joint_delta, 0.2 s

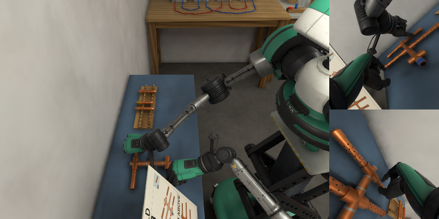R joints 59 8 -60 60 1 -86 43, 628 -136 31, -7 -51 -86, 99 -16 1, 9, tips 15 29 124, 16 61 126, 6 45 63, -10 42 56, -22 41 51. L joints 34 32 -57 117 -4 -73 53, 497 51 69, 33 5 -94, -93 18 -31, 15, tips 15 -25 124, 15 -67 126, 6 -44 74, -10 -40 66, -21 -39 60. Torso joints 286. Base. Camera 570 479 837, -8 -72 -69, -99 15 -3

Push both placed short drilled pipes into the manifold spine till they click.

R469566535605531506499505t500497500i499505500m500499504r500498506l500499503 L610375490312561437414495t500499500i500500499m499500500r500500499l500501500 B500500500
